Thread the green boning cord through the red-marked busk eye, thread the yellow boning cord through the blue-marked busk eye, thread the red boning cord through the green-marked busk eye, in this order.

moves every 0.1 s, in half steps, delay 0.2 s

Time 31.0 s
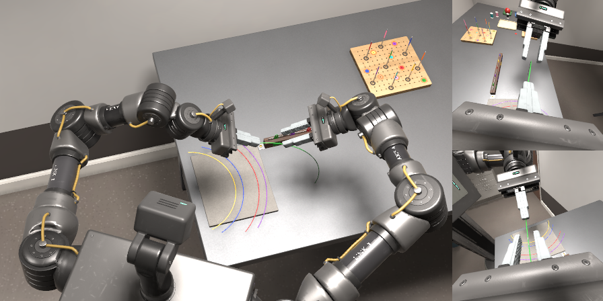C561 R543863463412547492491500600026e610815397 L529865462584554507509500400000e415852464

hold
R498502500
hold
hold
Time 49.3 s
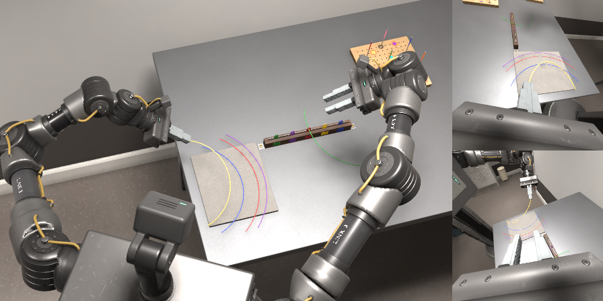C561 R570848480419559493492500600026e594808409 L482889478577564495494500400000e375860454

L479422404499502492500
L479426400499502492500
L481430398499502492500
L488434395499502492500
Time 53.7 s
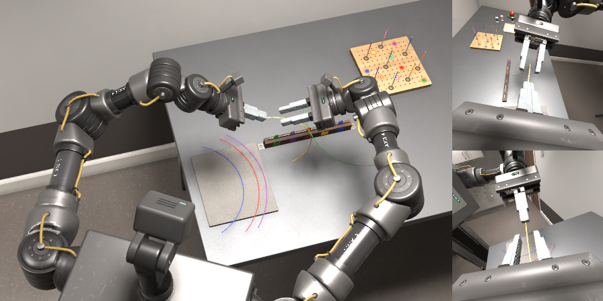C561 R543858477407537492491500600026e602821407 L533857476582556507508500400000e420842465

hold
hold
hold
hold
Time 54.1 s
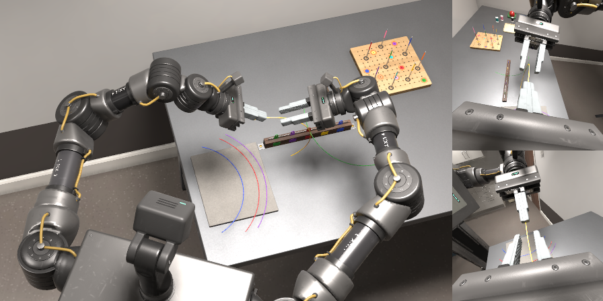C561 R543858477407537492491500600026e602821407 L533857476582556507508500400000e420842465

hold
hold
hold
hold
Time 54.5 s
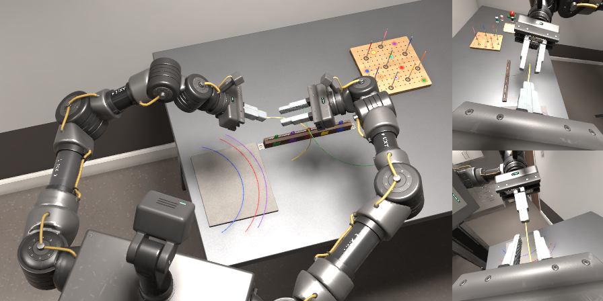C561 R543858477407537492491500600026e602821407 L533857476582556507508500400000e420842465

hold
hold
hold
hold
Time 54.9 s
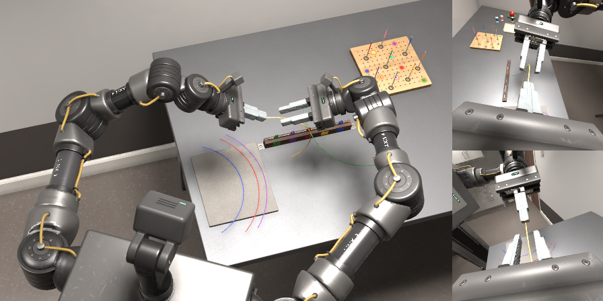C561 R543858477407537492491500600026e602821407 L533857476582556507508500400000e420842465

hold
hold
hold
hold
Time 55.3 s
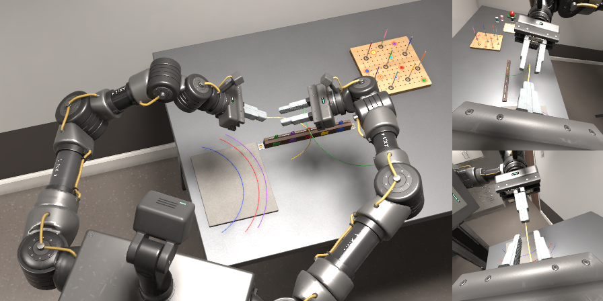C561 R543858477407537492491500600026e602821407 L533857476582556507508500400000e420842465

hold
hold
hold
hold
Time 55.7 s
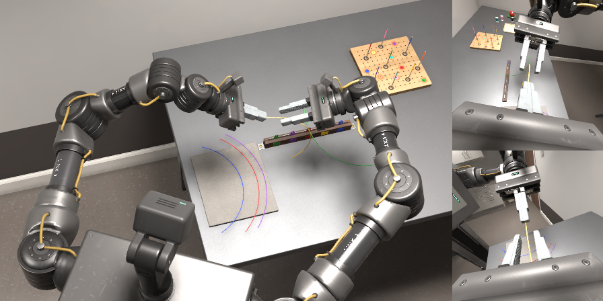C561 R543858477407537492491500600026e602821407 L533857476582556507508500400000e420842465

hold
hold
hold
hold
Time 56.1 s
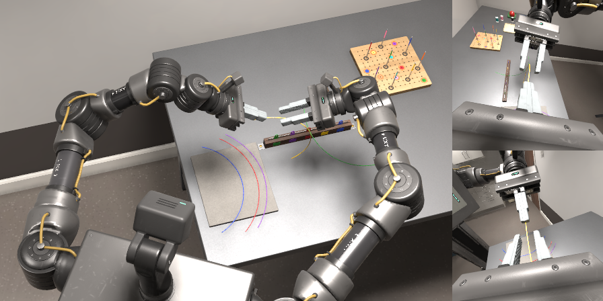C561 R543858477407537492491500600026e602821407 L533857476582556507508500400000e420842465

hold
hold
hold
hold
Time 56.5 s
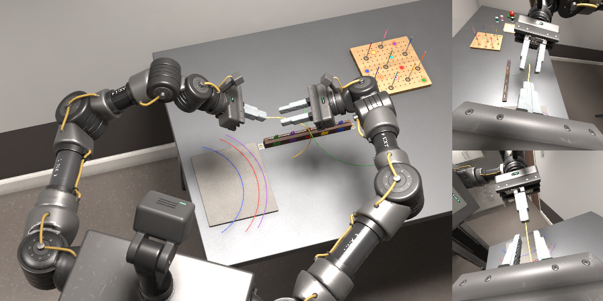C561 R543858477407537492491500600026e602821407 L533857476582556507508500400000e420842465

hold
hold
hold
hold
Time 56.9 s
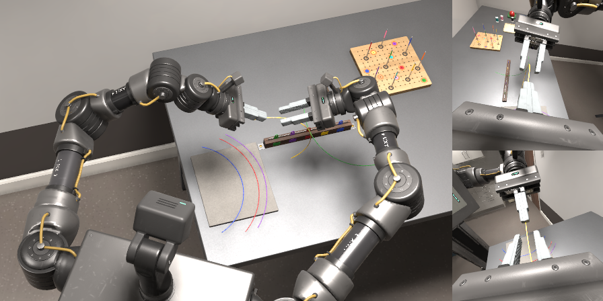C561 R543858477407537492491500600026e602821407 L533857476582556507508500400000e420842465

R500500500500500500474
hold
hold
hold
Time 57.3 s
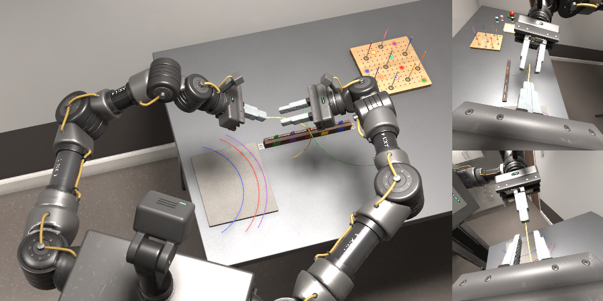C561 R543858478407537492491500600019e602821407 L533857476582556507508500400000e420842465

L500500500500500500513
hold
hold
hold
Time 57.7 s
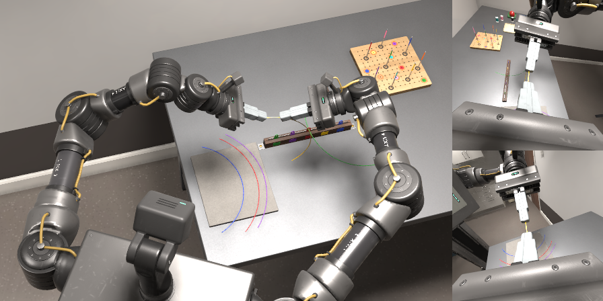C561 R543858478407537492491500600000e602821407 L533857477582556507508500400002e420842465

L496496499500500500527
L480482499
L459468497
R509498505500508500500 L433468495500500502500
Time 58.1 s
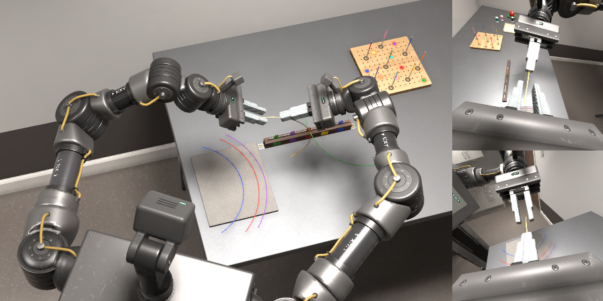C561 R543858478407537492491500600000e602821407 L532856476582556507508500400034e419842465

R522498511500516498500 L410474492499500504500
R541496521500526498500 L398482491499500508500
R552496526500534498500 L400488491499500508500
R563494532500540500500 L414492493499500508500
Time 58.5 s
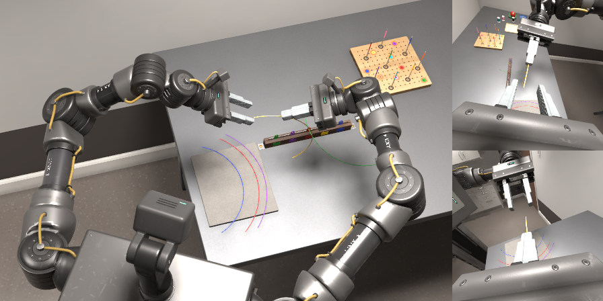C561 R546858479407537498498500600000e604822404 L519851475582557507509500400040e407838465

R567492534502542500500 L435494494499500506500e443482493
R571490535500542500500 L463496497e463482495
R575490537500542498500 L484500498e482492498
R578490538500542498500
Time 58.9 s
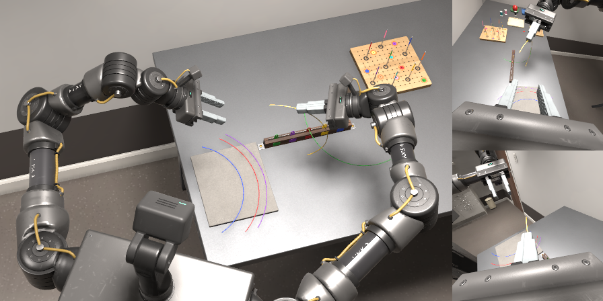C561 R557857485410537522523500597000e612823396 L504849474579561507509500400040e395835464

R582494538500542498500
R588498539500542498500
R592504540500542498500
R602514543500542498500
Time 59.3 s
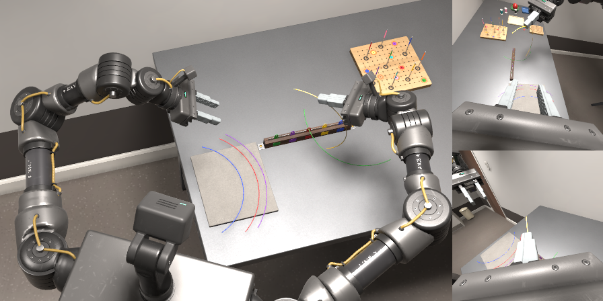C561 R572855492420539545549500587000e616824391 L503849474579561507509500400040e395835464

R609526544500540500500
R613538544500536500500
R613542544500530498500
R612544542498522498500
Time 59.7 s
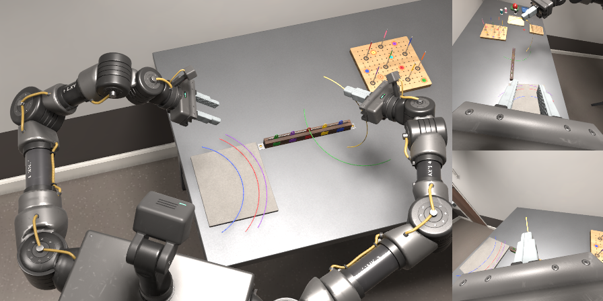C561 R592859500434539565570500571000e617827390 L503849474579561507509500400040e395835464

R597540534497514496500
R537532507496506497500
R467524478495500495500
R417516454493498495500e553490429
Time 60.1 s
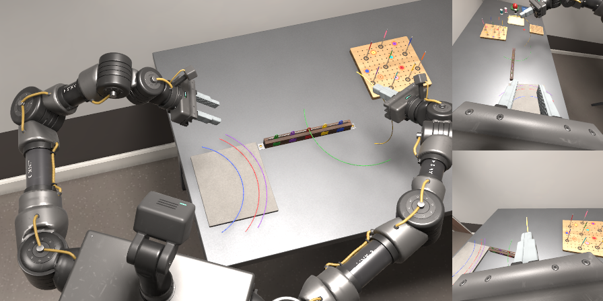C561 R612867507444541572579500561000e611832398 L503849474579561507509500400040e395835464

R401514440493496493500e551494427
R395520439493494493500e538502439 L500498498
R394528443493492495500
R396542445493490495500
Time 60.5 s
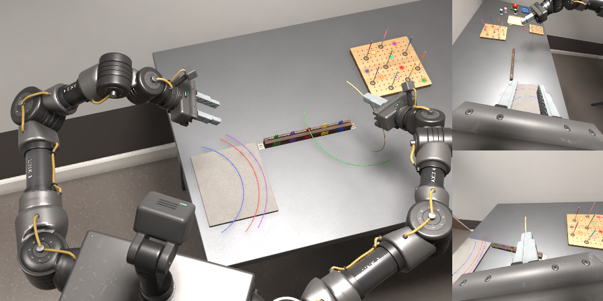C561 R598870499445546570578500562000e621831385 L503849474579561507509500400040e395835464

R400554444491488493500
R425572451491486493500
R459590463491486493500
R506600481491486493500
